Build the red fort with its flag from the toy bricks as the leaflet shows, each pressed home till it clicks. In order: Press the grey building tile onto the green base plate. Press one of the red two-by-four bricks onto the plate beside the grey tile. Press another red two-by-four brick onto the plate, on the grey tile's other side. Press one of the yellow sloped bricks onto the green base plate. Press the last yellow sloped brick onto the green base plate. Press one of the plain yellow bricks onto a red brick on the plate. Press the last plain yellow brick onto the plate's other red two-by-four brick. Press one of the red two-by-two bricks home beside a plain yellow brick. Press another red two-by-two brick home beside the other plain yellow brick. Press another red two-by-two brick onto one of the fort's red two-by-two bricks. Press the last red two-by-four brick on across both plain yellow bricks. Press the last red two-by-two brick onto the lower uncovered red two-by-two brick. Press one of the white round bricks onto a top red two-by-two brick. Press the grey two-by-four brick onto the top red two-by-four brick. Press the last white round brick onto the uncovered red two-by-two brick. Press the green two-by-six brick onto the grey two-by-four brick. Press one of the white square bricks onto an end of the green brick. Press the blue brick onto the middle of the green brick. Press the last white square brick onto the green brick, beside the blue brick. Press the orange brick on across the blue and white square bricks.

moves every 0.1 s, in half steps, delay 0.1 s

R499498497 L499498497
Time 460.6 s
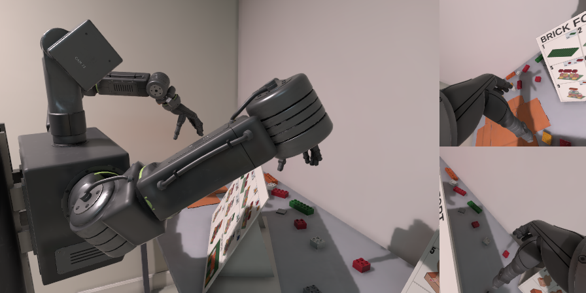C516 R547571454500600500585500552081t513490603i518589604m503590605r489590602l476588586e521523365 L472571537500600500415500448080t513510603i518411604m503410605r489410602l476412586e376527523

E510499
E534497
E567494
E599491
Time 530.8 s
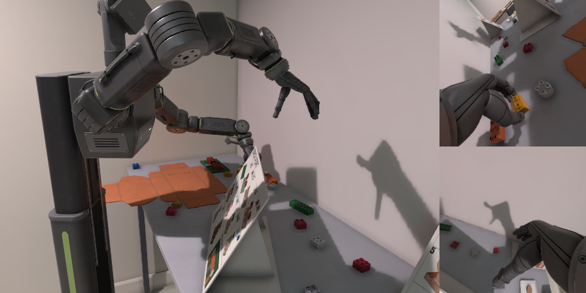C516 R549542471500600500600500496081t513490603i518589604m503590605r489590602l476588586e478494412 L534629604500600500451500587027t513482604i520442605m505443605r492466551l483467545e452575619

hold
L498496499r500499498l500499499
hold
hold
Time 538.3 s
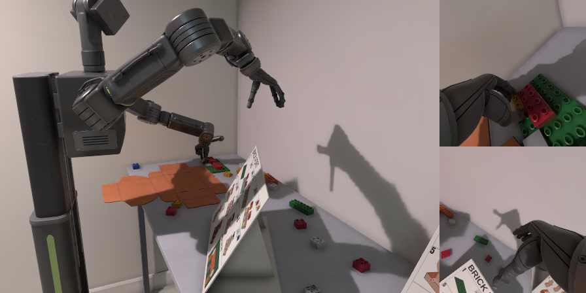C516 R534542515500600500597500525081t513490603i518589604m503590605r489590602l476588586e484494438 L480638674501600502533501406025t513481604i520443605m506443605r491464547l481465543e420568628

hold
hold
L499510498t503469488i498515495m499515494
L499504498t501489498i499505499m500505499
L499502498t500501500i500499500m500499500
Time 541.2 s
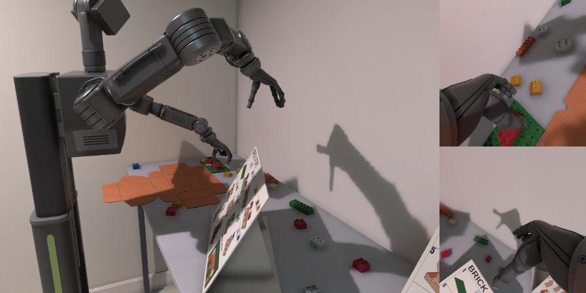C516 R535542515500600499597500525081t513490603i518589604m503590605r489590602l476588586e484494438 L503630637499600500400499501048t512491604i520430605m506430605r492466555l482468550e411558635

L533500443499578498500e560524476
L525506453499564498500
L518512465502546499500
L510510479502526499500
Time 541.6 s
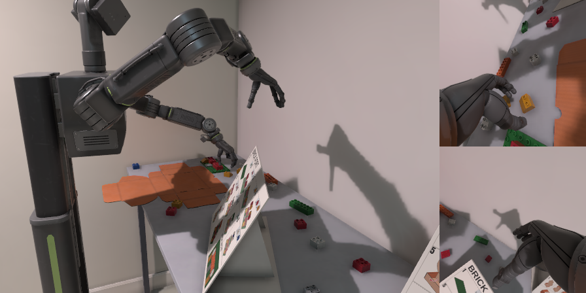C516 R535542515500600499597500525081t513490603i518589604m503590605r489590602l476588586e484494438 L508630629499600500410500543048t512491604i520430605m506430605r492466555l482468550e419561631

hold
L500502496500504500500
L498500497
hold
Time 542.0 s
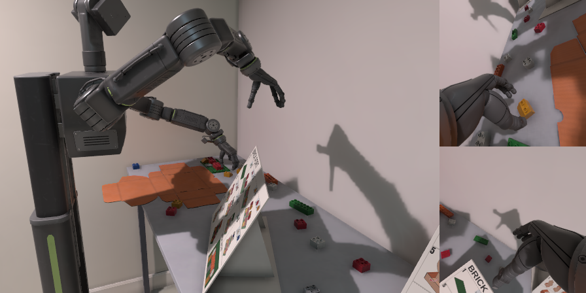C516 R535542515500600499597500525081t513490603i518589604m503590605r489590602l476588586e484494438 L510632626500600500415500553048t512491604i520430605m506430605r492466555l482468550e422563630

hold
L500514500t500495500i500505500m500505500
L501530502
L503540501500498500500t500495500i500505500m500505500
L501538502t500496500i500505500m500505500
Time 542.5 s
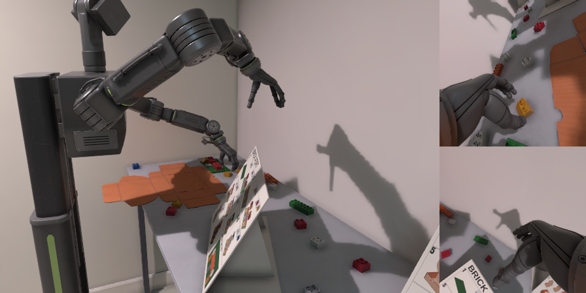C516 R535542515500600500597500525081t513490603i518589604m503590605r489590602l476588586e484494438 L510634626500600500416500553042t512488605i520434605m506433605r492466555l482468550e423564629

L499526498t500496500i500505500m500505500
Lt500496500i500505500m500505500
Lt500496500i500505500m500505500
Lt500496500i500504500m500505500
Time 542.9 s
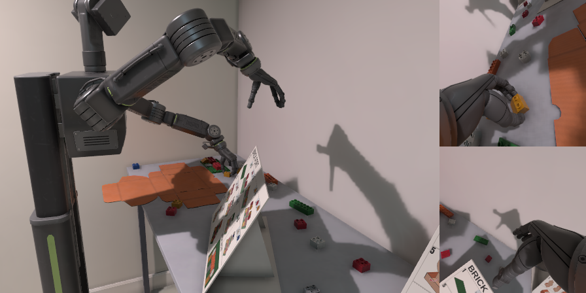C516 R535542515500600499597500525081t513490603i518589604m503590605r489590602l476588586e484494438 L510639627500600500415500553032t512484605i520439605m506439605r492466555l482468550e425567627

Lt500501500i500505500m500505500
Lt500496499i499501500m500502499
Lt501489498i499503499m499503498r500500498l500499499
Lt502482496i499504499m499504498l501500498
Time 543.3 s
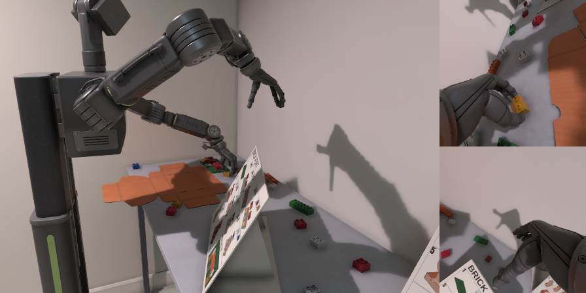C516 R535542515500600500597500525081t513490603i518589604m503590605r489590602l476588586e484494438 L510639627500600500415500553029t512484605i520442605m506442605r492466555l482468550e425567627

L499486498502498499500i499506499m499506498r500500497
L497464499502494499500i499508498m500508497l501500498
L494450502500478500500t501486497r500500498l501500498
L490452506500454500500r500500498
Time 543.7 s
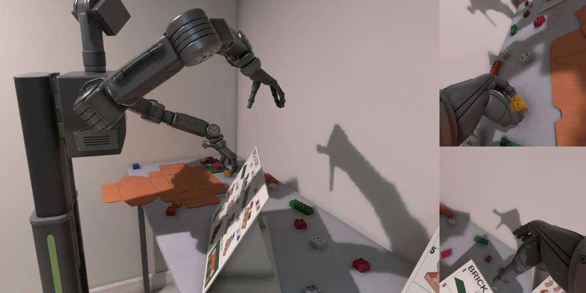C516 R535542515500600499597500525081t513490603i518589604m503590605r489590602l476588586e484494438 L510636627500600500414500551027t513481604i520441605m505442605r492466552l483467548e424566628

L485462510500434500500m500508498r500500498l500500498
L480470513499424498500
L476476515499418498500t500485496r500500498l500500498
L475480516499416498500
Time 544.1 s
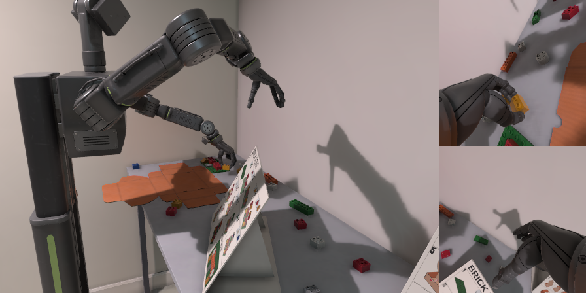C516 R535542515500600499597500525081t513490603i518589604m503590605r489590602l476588586e484494438 L508631629499600501402499518027t513482604i520442605m506442605r492466550l482467546e417560633

L476484518499416498500
L475488521501416497500r500499498l500499499
L475490521501414497500e490506499
L475492523501414497500e498508497
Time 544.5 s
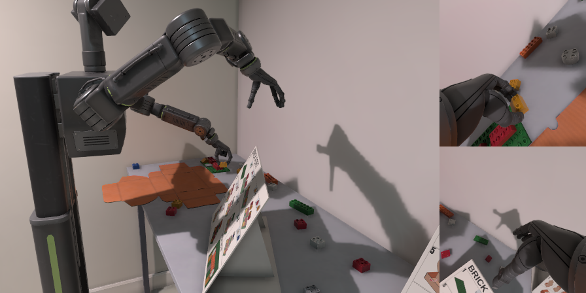C516 R535542515500600499597500525081t513490603i518589604m503590605r489590602l476588586e484494438 L504629632499600500404499472027t512481604i520442605m506442605r492466548l482467544e412558635

L475494523501414497500e506512494
L472498523502414499500e512516492
L472498523502414499500
L474498522500414500500
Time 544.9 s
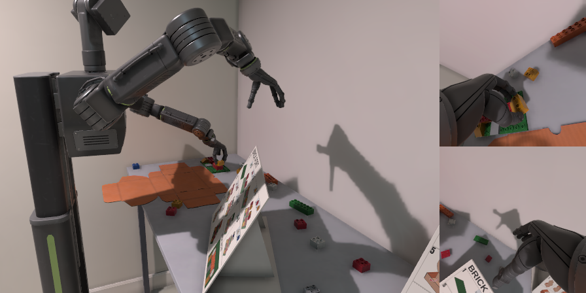C516 R535542515500600499597500525081t513490603i518589604m503590605r489590602l476588586e484494438 L499628636500600500428500430027t512481604i520442605m506442605r492466548l482466544e411560634

L472500520500416500500
L472504520500416500500e535516485
L473508517501418502500e557476492
L475510516499418503500e576438496
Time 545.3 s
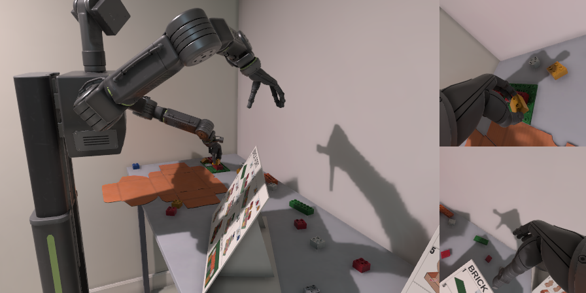C516 R535542515500600499597500525081t513490603i518589604m503590605r489590602l476588586e484494438 L495629640501600500468500405027t512481604i520442605m506442605r492466548l482466544e414563632

L476510518501420502500e587418494
L476510522501420502500e590424485
L480514520501426502500e580448477
L486518516501440502500e568472473
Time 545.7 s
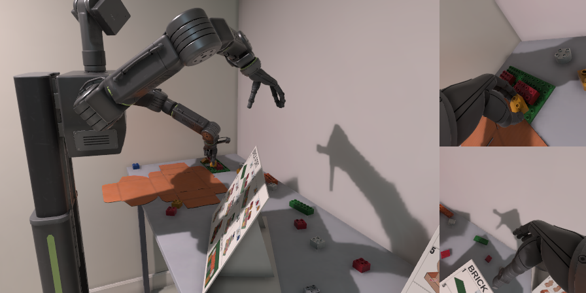C516 R535542515500600499597500525081t513490603i518589604m503590605r489590602l476588586e484494438 L492631642501600499511499401027t512481604i520442605m506442605r492466548l482466544e426553631

L493520507501460502500e549492476
L497514502
hold
hold
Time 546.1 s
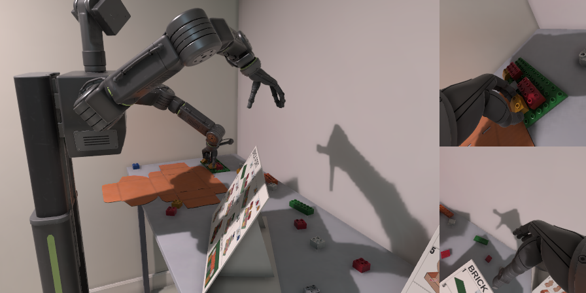C516 R535542515500600499597500525081t513490603i518589604m503590605r489590602l476588586e484494438 L491635644500600500533500406027t512481604i520442605m506442605r492466548l482466544e435549628

L497498499500498500500
Lt502485496r500499499l500499499
L499498498
L502502499
L506504498
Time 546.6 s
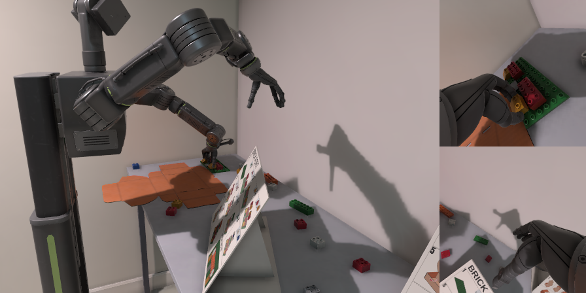C516 R535542515500600500597500525081t513490603i518589604m503590605r489590602l476588586e484494438 L491635644500600500534500406027t512481604i520442605m506442605r492465547l482466543e435549628

L506506498e517498489
L503506498e515494490
L500504500e516492492
L497504499e515494493
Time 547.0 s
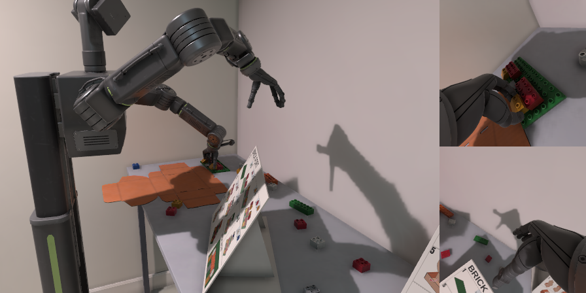C516 R535542515500600499597500525081t513490603i518589604m503590605r489590602l476588586e484494438 L492636644500600500534500406027t512481604i520442605m506442605r492465547l482465543e437549627

L499504498e512492492
L499504498e512496492
L499504498e510498494
L497504499
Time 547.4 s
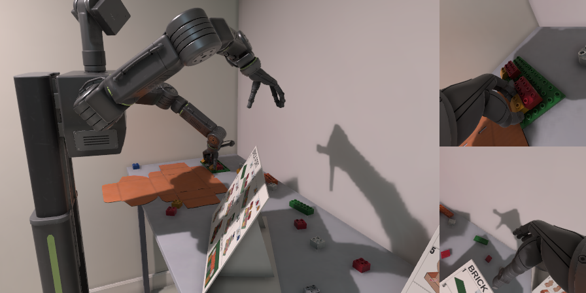C516 R535542515500600499597500525081t513490603i518589604m503590605r489590602l476588586e484494438 L492637644500600500534500406027t512481604i520442605m506442605r492465547l482465543e438548626

hold
hold
hold
L499504498t502481496i499509498m499510497r499499500
L499506498t503469489i498515495m499515493r499499501l500500501
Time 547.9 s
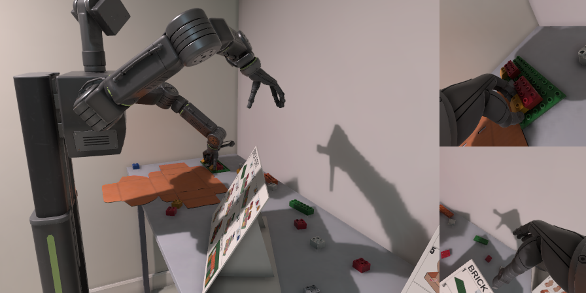C516 R535542515500600500597500525081t513490603i518589604m503590605r489590602l476588586e484494438 L492637644500600500534500406027t512482604i520442605m506442605r492465547l482465543e439548626

L499510498t505462483i498519493m499519491
L497514499t505461482
L497518499i498520493m499519491r500500499l500500499
L497520499
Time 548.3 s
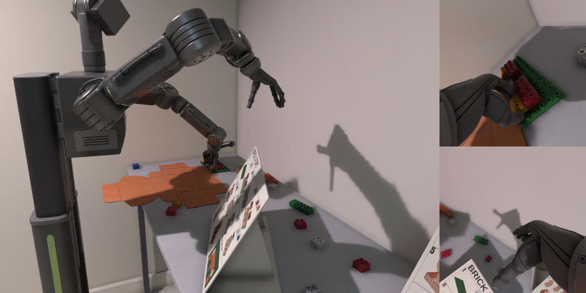C516 R535542515500600500597500525081t513490603i518589604m503590605r489590602l476588586e484494438 L492638644500600500534500406025t512481604i520443605m505443605r491464548l482465544e439548625

L497518499
hold
L497516499498500501500
hold
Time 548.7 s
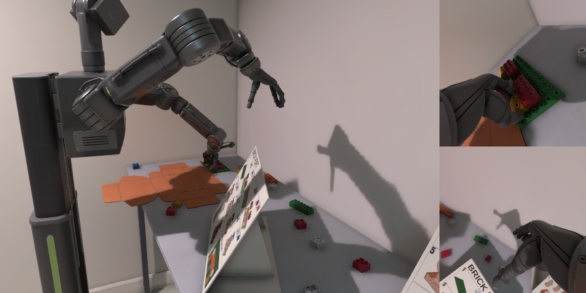C516 R534542515500600500597500525081t513490603i518589604m503590605r489590602l476588586e484494438 L492638644500600500534500406025t512481604i520443605m505443604r491464547l481465543e440549625

hold
hold
L497508499t502479494i498510498m500510497
L497504499t500499500i500501500m500501500
L497500499t500501500i500499500m500499500
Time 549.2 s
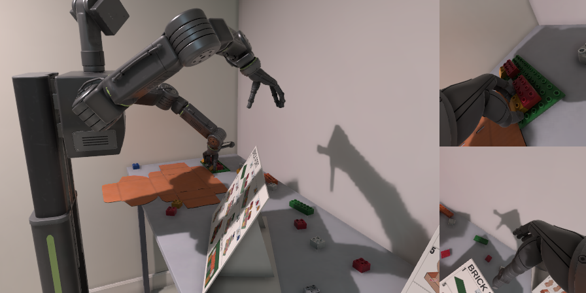C516 R535542515500600500597500525081t513490603i518589604m503590605r489590602l476588586e484494438 L492638644500600500534500406026t512481604i520443605m505442605r491464547l481465543e440549625

Lt500501500i501498500m500499500
L498498497t500501500i500498500m500498500
L498494497t500502500i500497500m500497500
L501474497500502500500t501508499i500490500m500491500r500501503l500501503
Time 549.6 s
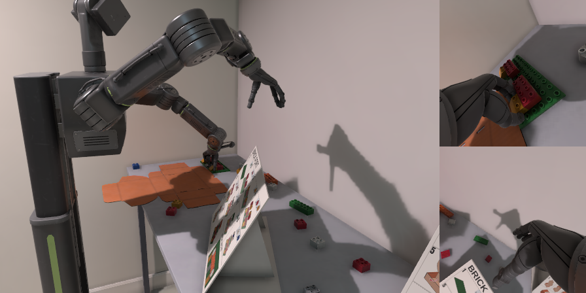C516 R535542515500600500597500525081t513490603i518589604m503590605r489590602l476588586e484494438 L492638644500600500534500406031t512484604i520441605m505440605r491464547l481465543e439549625

L509454496500506500500t501509500i500487500m500489500
L532446491500526500500t501507500i500492500m500492500r500501506l501501505
L557454485500548500500t500502500r500501504l501500503e516474495
L580468480500566500500r500500503
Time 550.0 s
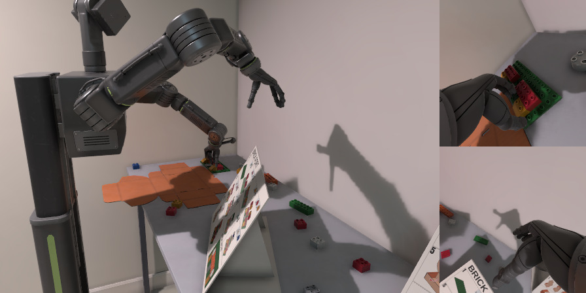C516 R535542515500600499597500525081t513490603i518589604m503590605r489590602l476588586e484494438 L495632644500600499527499404049t513492604i520430605m505430605r491465551l482467546e438546627

L592482477502574499500r500500502l500500501
L596492476502576499500l500500501
L596498476502576499500r500500502l500500501
L594500476502574499500l500500501
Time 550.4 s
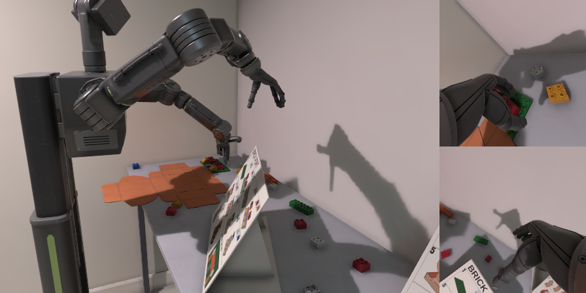C516 R535542515500600499597500525081t513490603i518589604m503590605r489590602l476588586e484494438 L510629640499600500487500401048t513491604i520430605m505430605r491466554l482467548e442543624

L586502478501570497500e532510472
L569510482501556497500r500501501
L549514488501538497500l501500501
L526514493
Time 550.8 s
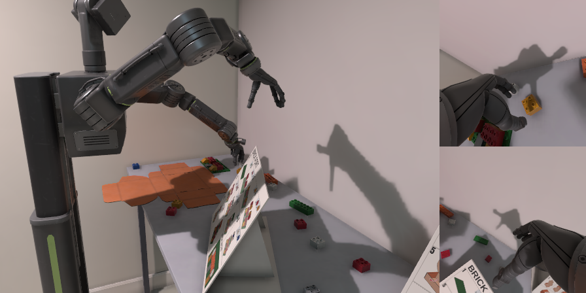C516 R535542515500600499597500525081t513490603i518589604m503590605r489590602l476588586e484494438 L523630637499600500452500412048t513491604i520430605m505430605r491466555l481467549e447545620

L511508495499510498500
Ll500501501
hold
hold
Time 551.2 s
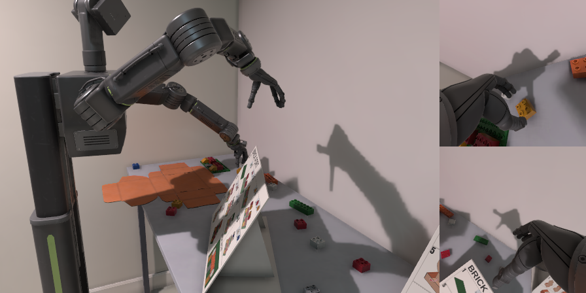C516 R535542515500600500597500525081t513490603i518589604m503590605r489590602l476588586e484494438 L526632637500600500447500415048t513491604i520430605m505430605r491466556l482467550e448547618

hold
L499514498t500494500i500505500m501505500
L500528500500498500500
L499538498i500505500
L499538498t500496500i500505500m500505500
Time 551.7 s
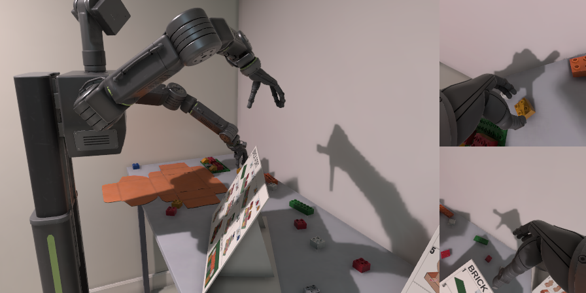C516 R535542515500600500597500525081t513490603i518589604m503590605r489590602l476588586e484494438 L526634637500600500447500415041t513488604i520433605m506433605r491466556l482468550e449548618

L499526498502498499500t500496500i500505500m500505500
hold
Lt500497500i500504500m500504500
L496500498t500497500i500504500m500504500
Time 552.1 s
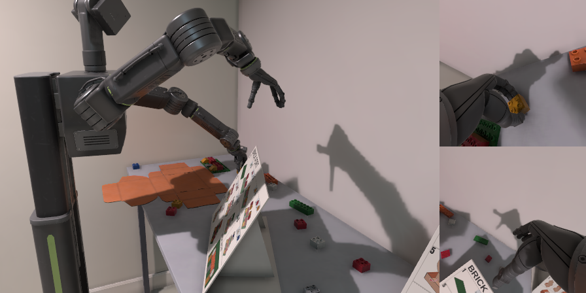C516 R535542515500600500597500525081t513490603i518589604m503590605r489590602l476588586e484494438 L526639637500600500448500415032t513483604i520439605m506439605r491466556l482468551e450552615

Lm500504500
Lt500499500i499500500m499500500
Lt501493499i499502500m499502499r500500498l501499498
Lt501487497i499505499m499505498l501500498
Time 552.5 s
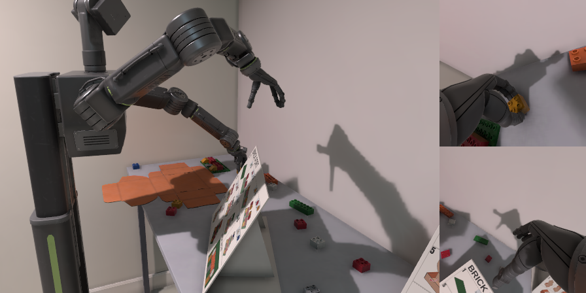C516 R535542515500600500597500525081t513490603i518589604m503590605r489590602l476588586e484494438 L526639637500600500448500415029t513483604i520441605m506441605r491466556l482468551e450552615

L497484499t501485497i499506499m500506498r500500497
L497458499500502500500i499507498m500507498l501500498
L497424499500510500500i499508498m500508498r500500498e483448530
L494394502500520500500r500500498l501500498e470426543
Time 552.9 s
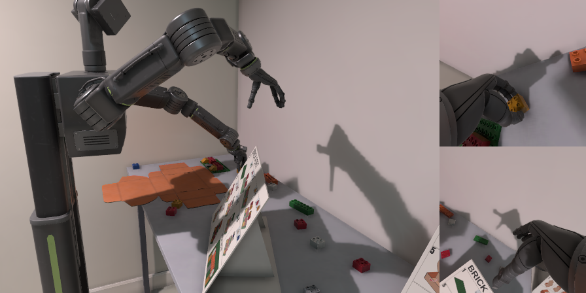C516 R535542515500600500597500525081t513490603i518589604m503590605r489590602l476588586e484494438 L526637637500600500448500415027t513481604i520441605m505441605r492467553l483467548e450551616

L481380515500530500500t501486497r500500498l500500498
L459384533500534500500
L437408554498536501500t500486497m500507498r500500498l500500498
L417440575498538501500e387476565
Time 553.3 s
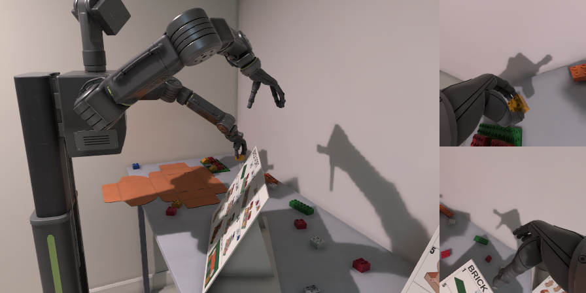C516 R535542515500600500597500525081t513490603i518589604m503590605r489590602l476588586e484494438 L524620639500600501437501423027t513481604i519441605m505442605r492467551l482467546e442539625

L403468586498538501500i500507499r500500498l500499498
L397486592500538500500
L396500593500536500500
L397514592500536500500
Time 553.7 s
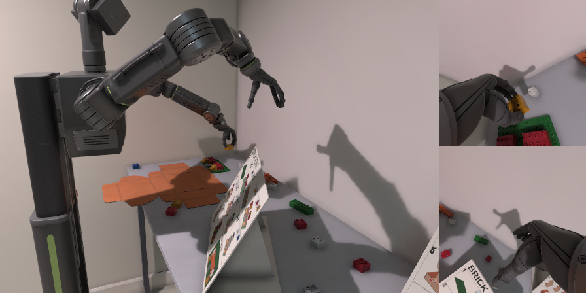C516 R535542515500600500597500525081t513490603i518589604m503590605r489590602l476588586e484494438 L510612652500600500422500438027t512481604i520442605m505441605r492467549l482466544e423535635

L408536583500536500500r500499499l500499499
L426566566500536500500
L450580544502532499500
L471580526503524501500
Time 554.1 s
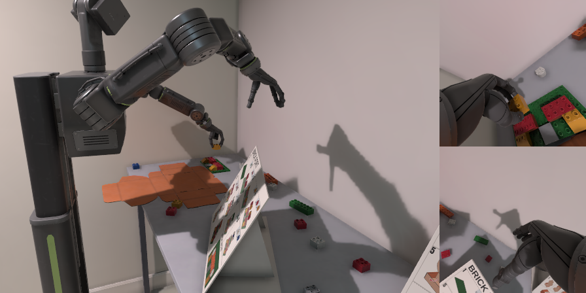C516 R534542515500600500597500525081t513490603i518589604m503590605r489590602l476588586e484494438 L495618666500600499411499455027t512481604i520442605m505441605r492466548l482465543e410538638

L488560510r500499499
L495534503502506499500
hold
hold
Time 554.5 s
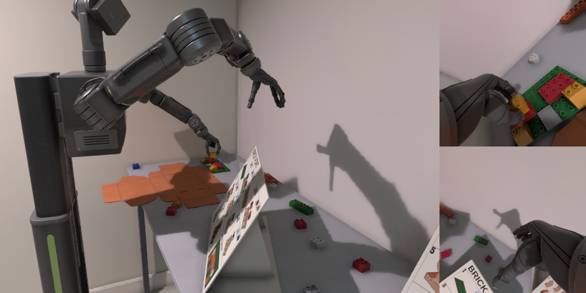C516 R535542515500600499597500525081t513490603i518589604m503590605r489590602l476588586e484494438 L491629669499600500407499464027t512481604i520442605m505441605r492465547l482465543e412543638

Lt502485497r499499500
L498498497
hold
hold
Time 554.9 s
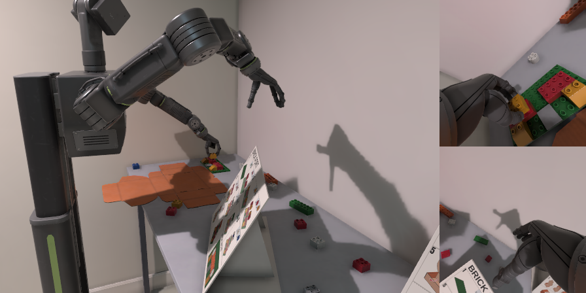C516 R535542515500600499597500525081t513490603i518589604m503590605r489590602l476588586e484494438 L491630669500600500406500465027t512481604i520442605m505441605r491465547l482465543e412544638

L498496494
hold
hold
hold
